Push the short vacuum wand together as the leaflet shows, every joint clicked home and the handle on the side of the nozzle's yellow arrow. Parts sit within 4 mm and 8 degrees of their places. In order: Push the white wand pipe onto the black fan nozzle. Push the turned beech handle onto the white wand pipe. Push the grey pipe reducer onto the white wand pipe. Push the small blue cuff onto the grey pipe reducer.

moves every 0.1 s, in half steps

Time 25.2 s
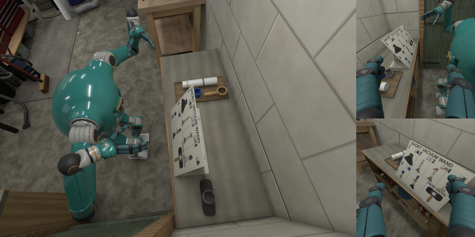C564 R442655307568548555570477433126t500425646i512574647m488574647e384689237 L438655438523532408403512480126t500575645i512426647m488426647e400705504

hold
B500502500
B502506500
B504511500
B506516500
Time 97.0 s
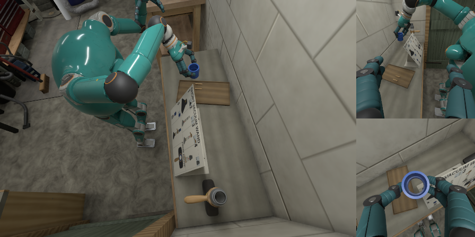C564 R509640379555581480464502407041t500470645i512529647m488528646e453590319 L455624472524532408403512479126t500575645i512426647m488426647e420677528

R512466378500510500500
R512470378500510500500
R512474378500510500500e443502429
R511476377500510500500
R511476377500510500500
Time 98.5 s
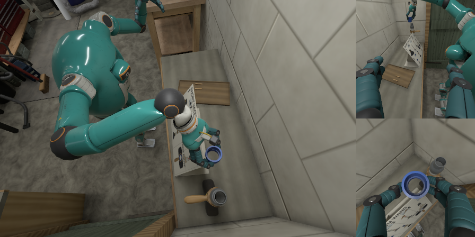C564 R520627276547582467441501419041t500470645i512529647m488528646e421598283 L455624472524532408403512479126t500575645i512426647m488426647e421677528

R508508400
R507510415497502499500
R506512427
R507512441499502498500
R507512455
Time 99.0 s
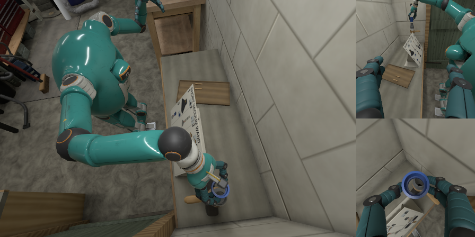C564 R522629254546582466440500420041t500470645i512529647m488528646e423601283 L455624472524532408403512479126t500575645i512426647m488426647e421676528

R504510469
R501504483
R500500493
R501500497
hold
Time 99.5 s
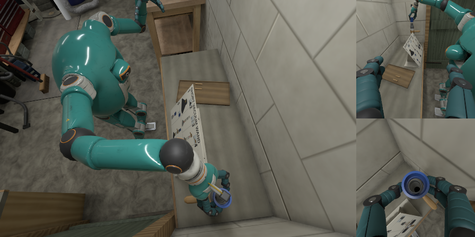C564 R522631249546582465439500420041t500470645i512529647m488528646e424602283 L455624472524532408403512479126t500575645i512426647m488426647e421676528

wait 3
R501502502
R503506501499500503500
R503510501500500504500
R503510501500500504500
R504508502500500504500
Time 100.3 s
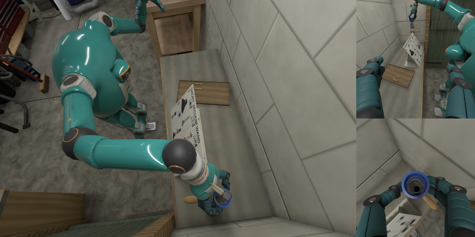C564 R523632249545583465439499421041t500470645i512529647m488528646e426602284 L455624472524532408403512479126t500575645i512426647m488426647e421676528

R504508502
R503510501501500502500
R503510501501500502500
R503510501499500503500
R500510500
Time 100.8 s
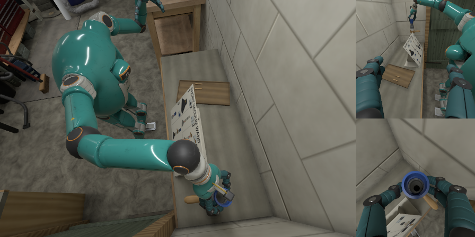C564 R524635249542584466439498420041t500470645i512529647m488528646e428603285 L455624472524532408403512479126t500575645i512426647m488426647e421676528

R500508500
R500508500
R500508500
hold
hold
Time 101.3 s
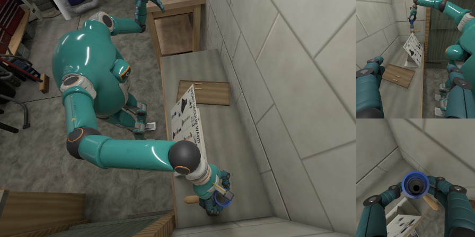C564 R524637249542584465439497420041t500470645i512529647m488528646e427603284 L455624472524532408403512479126t500575645i512426647m488426647e421676528

hold
R500508500
R500516500
R500522500
R502528499
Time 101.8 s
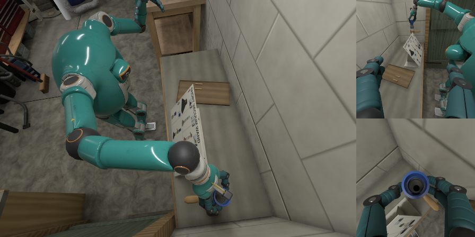C564 R523639249542584465439498421041t500470645i512529646m488528646e427604284 L455624472524532408403512479126t500575645i512426647m488426647e420677528

R502528499
R500538500t500532487m500472490
R502544499
R502540499t500533486i500472491m500473491
R502540499
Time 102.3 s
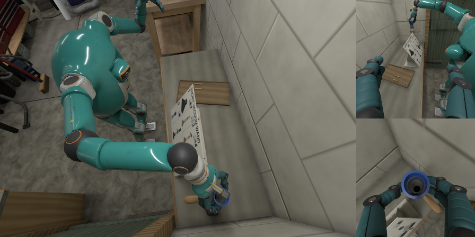C564 R523642249544583465439499421041t500471644i512529646m488528646e425605283 L454624472524532408403512479126t500575645i512426647m488426647e420677527

Re503502501
R501524497
R501510497
R501502497
R502496499
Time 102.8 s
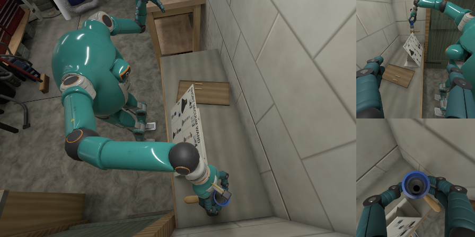C564 R524642249542584465439498421041t500471644i512529646m488529646e426604284 L455624472523532408403511479126t500575645i512426647m488426647e420677528

hold
hold
hold
R500498500
Rt500525492i500478494m500478494
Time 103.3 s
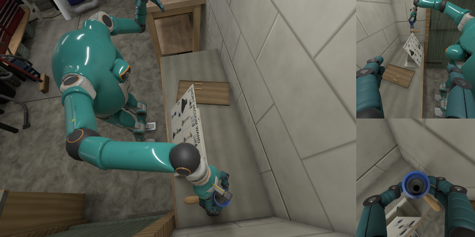C564 R524641249542584465439498421041t500471644i512530647m488529646e426604284 L455624472524532408403512479126t500575645i512426647m488426647e420676528

R500500500t500509498i500492499m500492499
R498502501t500499500i500501500m500501500
Rt500498500i500502500m500502500
Rt500497500i500503500m500503500
Rt500497500i500504500m500504500
